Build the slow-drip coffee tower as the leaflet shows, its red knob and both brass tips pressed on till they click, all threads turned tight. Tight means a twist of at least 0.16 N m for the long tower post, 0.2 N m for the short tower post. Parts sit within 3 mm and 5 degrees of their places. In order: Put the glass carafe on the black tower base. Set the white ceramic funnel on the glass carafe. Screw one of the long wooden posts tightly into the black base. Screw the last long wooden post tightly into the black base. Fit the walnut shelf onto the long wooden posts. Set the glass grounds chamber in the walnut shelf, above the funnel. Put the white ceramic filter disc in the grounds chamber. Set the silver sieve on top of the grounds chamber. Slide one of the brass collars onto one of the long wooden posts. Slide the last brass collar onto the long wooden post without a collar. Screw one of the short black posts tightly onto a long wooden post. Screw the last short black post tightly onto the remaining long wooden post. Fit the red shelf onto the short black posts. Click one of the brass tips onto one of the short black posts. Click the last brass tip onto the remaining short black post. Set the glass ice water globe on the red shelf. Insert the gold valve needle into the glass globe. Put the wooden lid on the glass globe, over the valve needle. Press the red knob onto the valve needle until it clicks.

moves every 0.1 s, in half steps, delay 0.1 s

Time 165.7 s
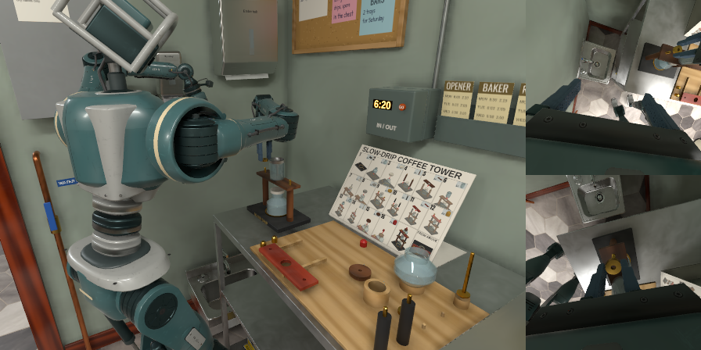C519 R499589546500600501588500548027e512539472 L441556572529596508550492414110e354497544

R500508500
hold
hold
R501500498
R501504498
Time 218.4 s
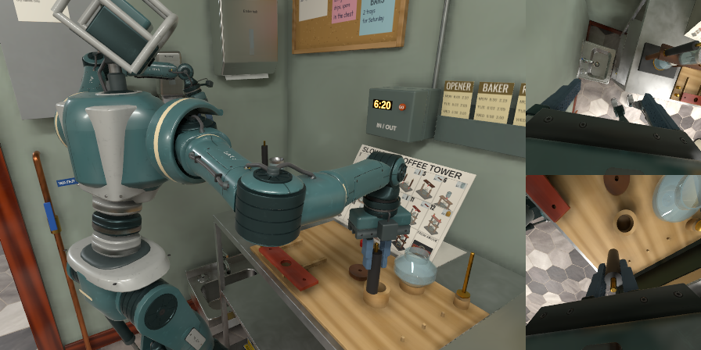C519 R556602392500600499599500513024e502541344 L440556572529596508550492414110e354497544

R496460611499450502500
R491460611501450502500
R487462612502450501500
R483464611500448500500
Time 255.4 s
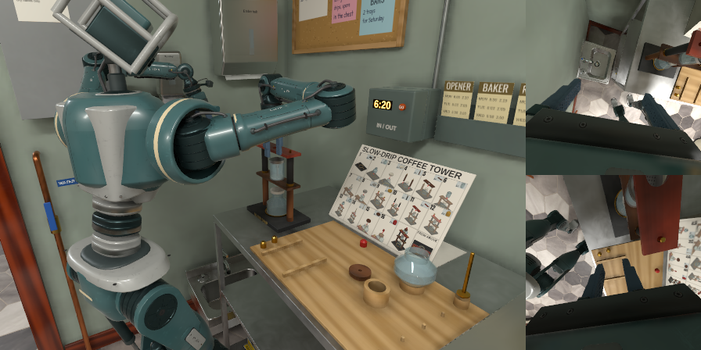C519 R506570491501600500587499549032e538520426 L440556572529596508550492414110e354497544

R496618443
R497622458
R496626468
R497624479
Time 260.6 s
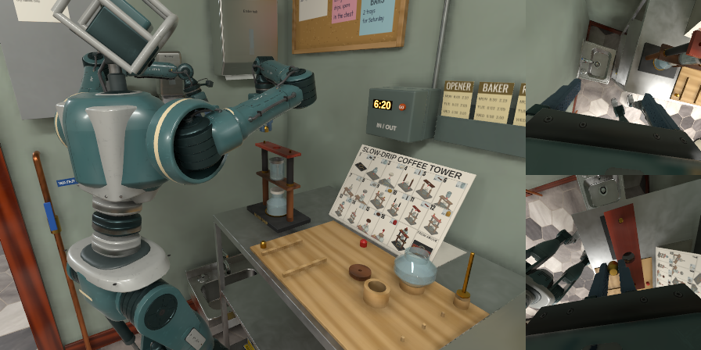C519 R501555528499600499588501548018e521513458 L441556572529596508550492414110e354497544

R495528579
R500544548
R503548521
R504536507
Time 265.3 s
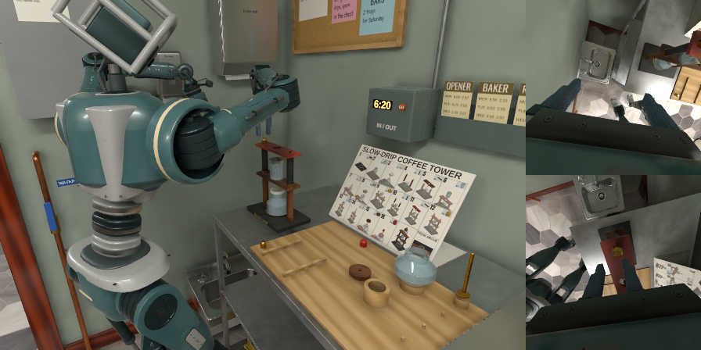C519 R499561539500600499588500548031e514516467 L440556572529596508550492414110e354497544

R495524372
R495538370
R496552375
R495562379
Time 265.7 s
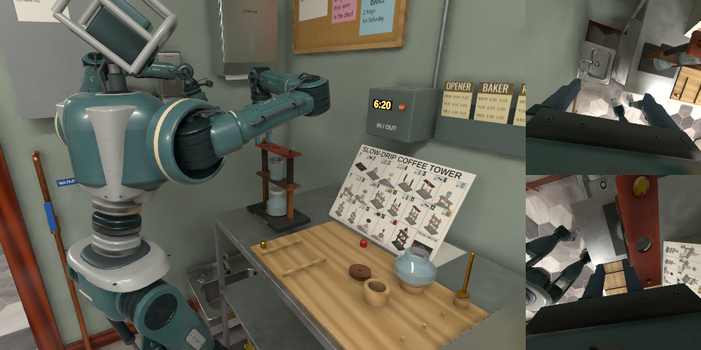C519 R498563517501600500588500548031e530518447 L440556572529596508550492414110e354497544

R496574383
R496582389499500502500e531536407
R496590398e524536411
R495598408
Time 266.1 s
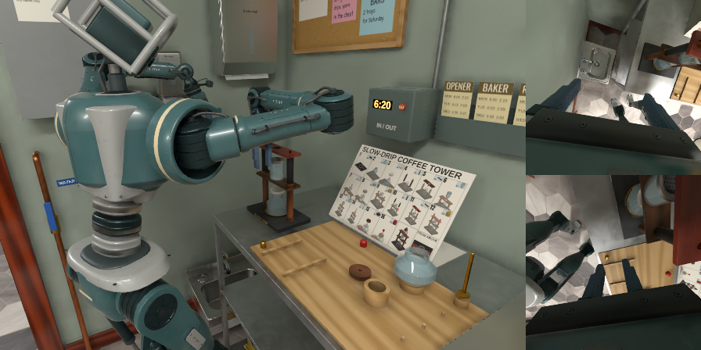C519 R497579489500600500588500548031e539525427 L440556572529596508550492414110e354497544

R496610422
R496618439
R498620460
R499614479
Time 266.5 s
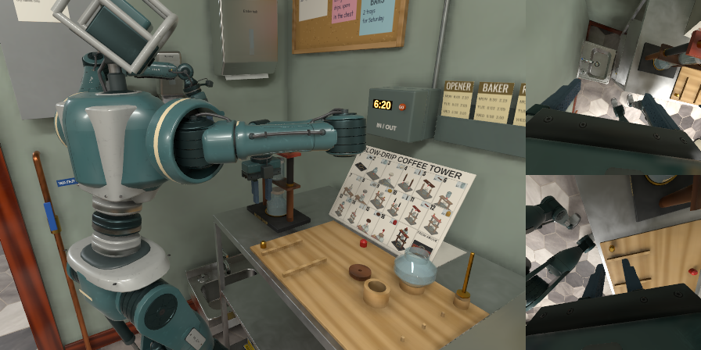C519 R496598473500600500588500548031e541535413 L440556572529596508550492414110e354497544

R500592492
R501564498e497524510
R499536502e500510508
R499518502e500502506
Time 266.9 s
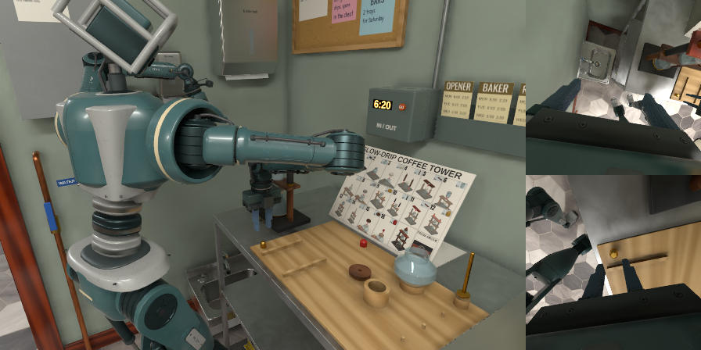C519 R496621469500600500588500548031e541544413 L441556572529596508550492414110e354497544

R500508500e499502502
hold
hold
hold
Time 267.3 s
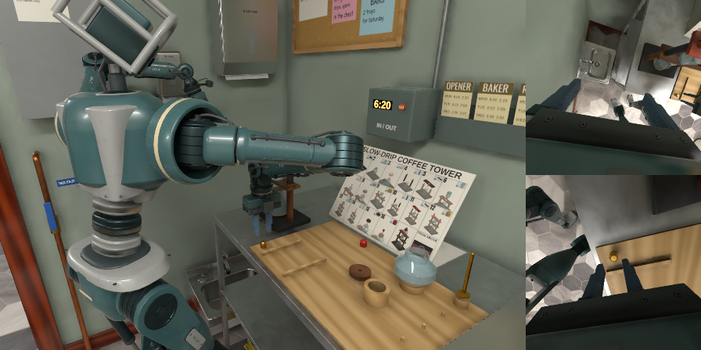C519 R496624469500600500588500548031e541545414 L441556572529596508550492414110e354497544

R501520502500498500500
R501540502
R502548501
R500544500
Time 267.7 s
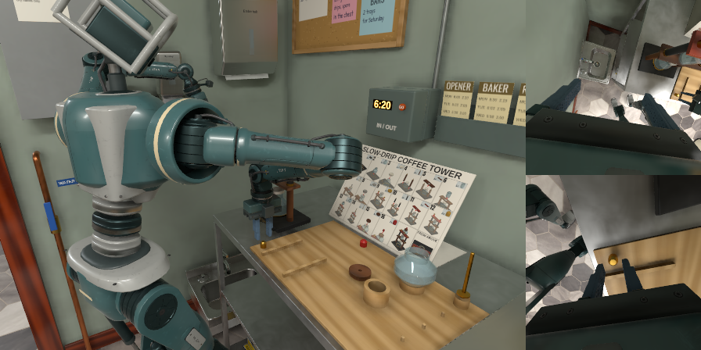C519 R496629469500600500587500549031e540547415 L440556572529596508550492414110e354497544

R499534502
R500526500
R500516500
R500508500
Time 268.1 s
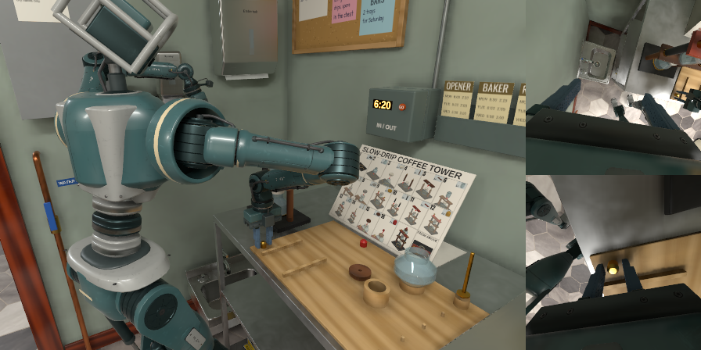C519 R496636469500600500587500549031e540551416 L440556572529596508550492414110e354497544

hold
hold
R500500500500500500478
hold
hold
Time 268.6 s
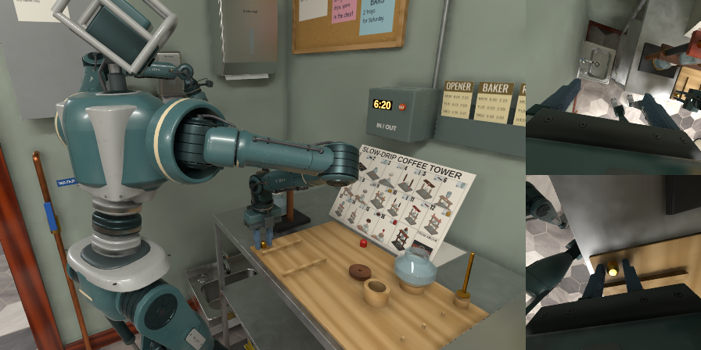C519 R496637469500600500587500549031e540551416 L440556572529596508550492414110e354497544

hold
hold
hold
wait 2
R500474500
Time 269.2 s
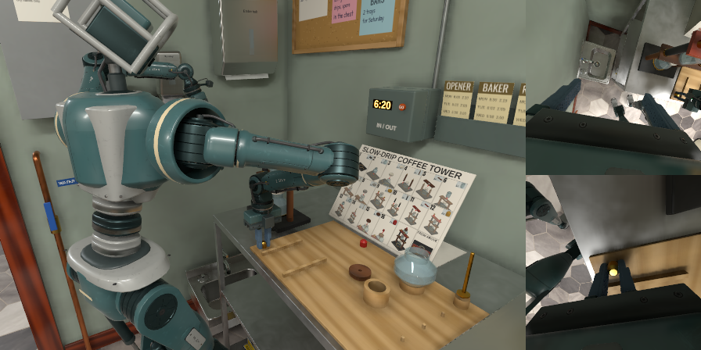C519 R496637469500600500587500549018e540551416 L440556572529596508550492414110e354497544

R502444501
R505410505
R506386510e507444487
R509374519500500500500e506438493
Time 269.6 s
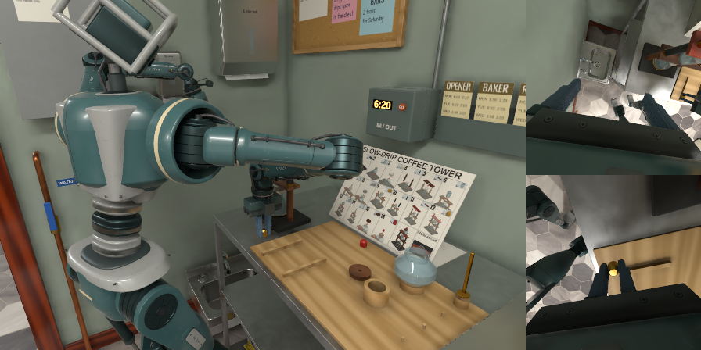C519 R497623470500600500587500549018e541547414 L441556572529596508550492414110e354497544

R516372527e505442497
R522374535e500446506 Le498502499
R526378542e498446514
R532382552
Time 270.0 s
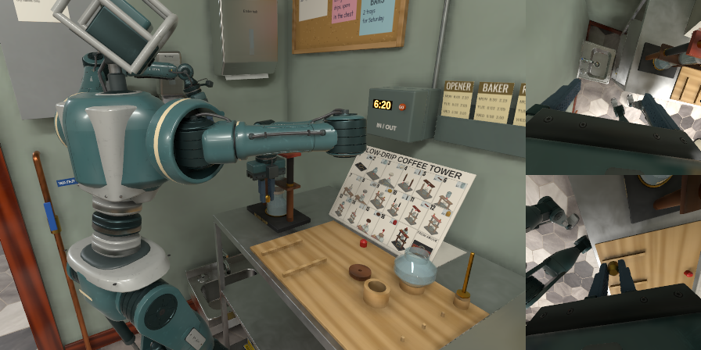C519 R500599475500600500587500549018e541534413 L440556572529596508550492414110e354497544

R536386559
R540392567
R545400574
R549410581
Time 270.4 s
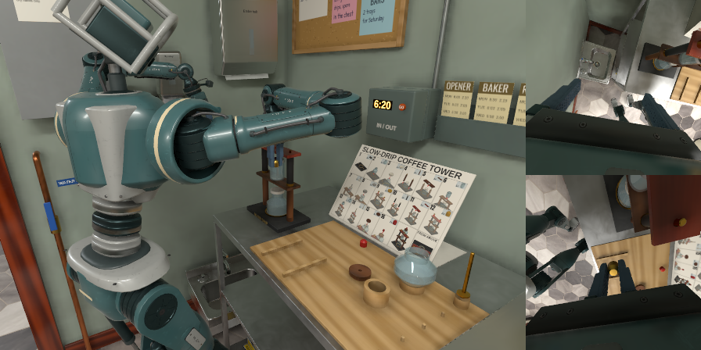C519 R509572489499600500587501549018e540524420 L440556572529596508550492414110e354497544

R552424586
R548454577e477472562
R539482564
R525512540
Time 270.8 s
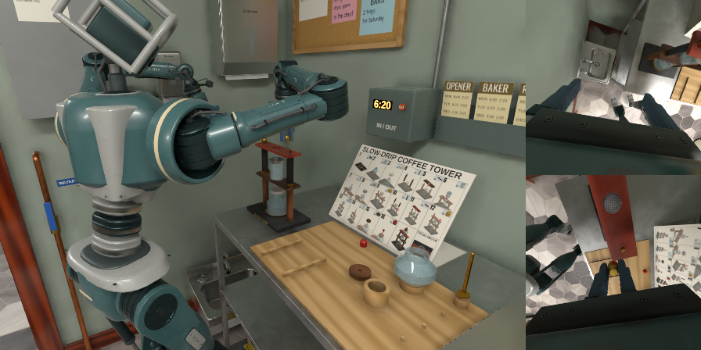C519 R519558506499600499587501549018e536517433 L440556572529596508550492414110e354497544

R512532518
R505532503
R502522499
R500510500
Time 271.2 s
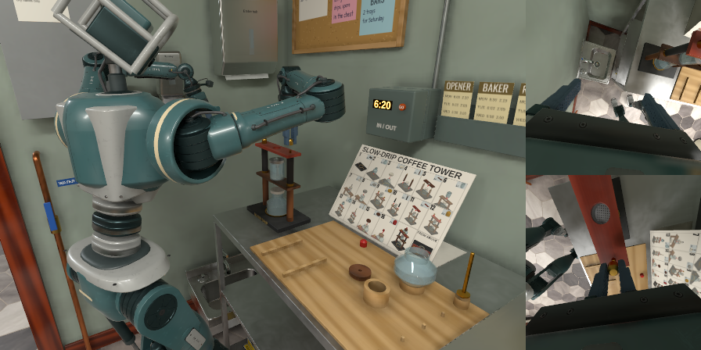C519 R521563510500600500587500549018e535519437 L441556572529596508550492414110e354497544

R500504500
R500502500498500499500
hold
hold
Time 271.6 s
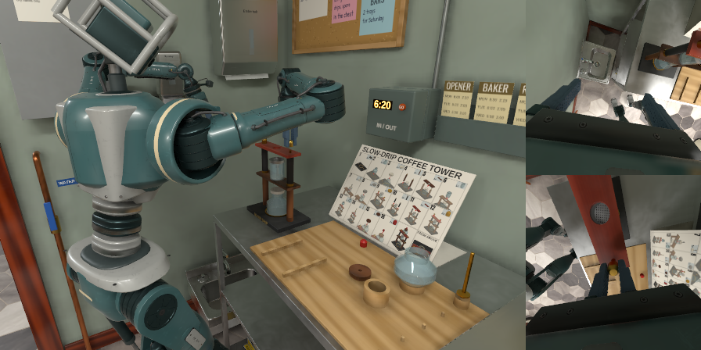C519 R521564510500600499587500549018e535519437 L441556572529596508550492414110e354497544

hold
R500502500
R499506502
R499510502
R500512500
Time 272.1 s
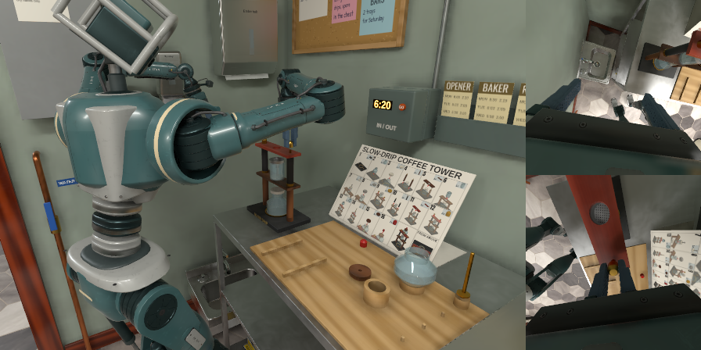C519 R521565510500600499587501549018e535520437 L440556572529596508550492414110e354497544

R500512500
R500510500
R500508500
R500510500
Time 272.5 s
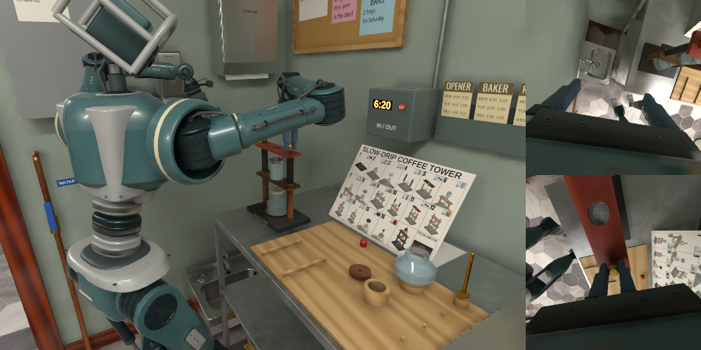C519 R521567510500600499587501549018e535521437 L441556572529596508550492414110e354497544

R500512500
R500514500
R500516500
R500518500
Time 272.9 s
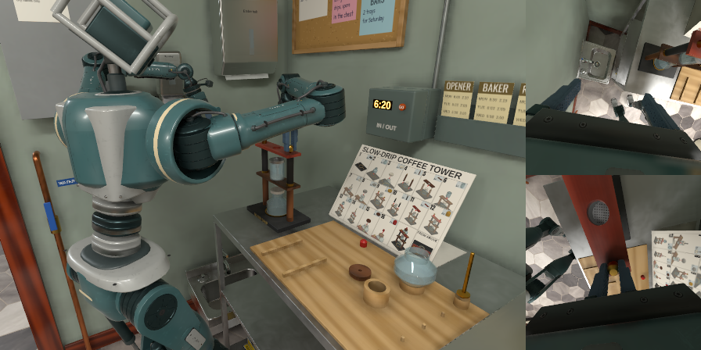C519 R521569510500600500587500549018e535521437 L440556572529596508550492414110e354497544

R500522500
R500526500
R500528500
R500532500
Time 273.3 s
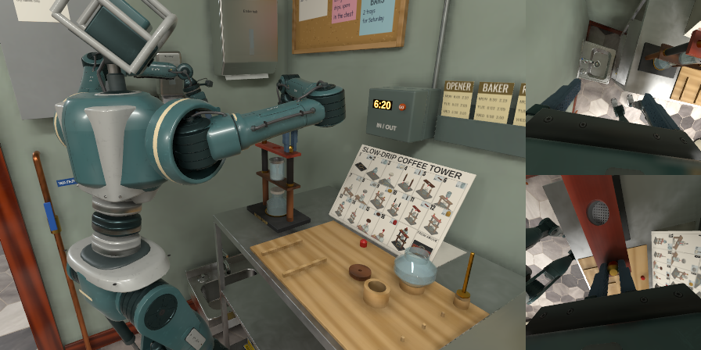C519 R521569510500600500587500549018e536522437 L440556572529595508550492414110e354497544

R499530502
R500534500
R500534500
R501502502
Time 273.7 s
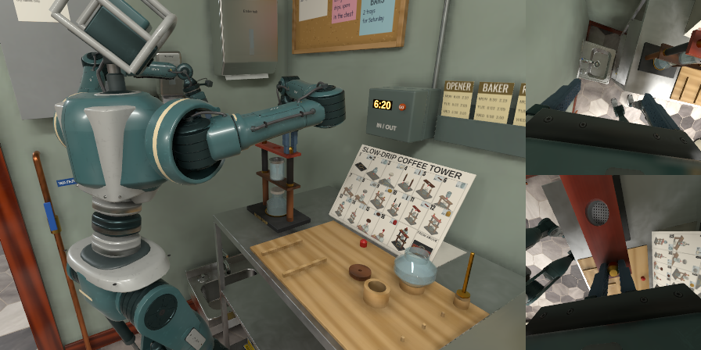C519 R521570510500600500587500549018e536522437 L440556572529595508550492414110e354497544

hold
R499502502500500500500
hold
hold
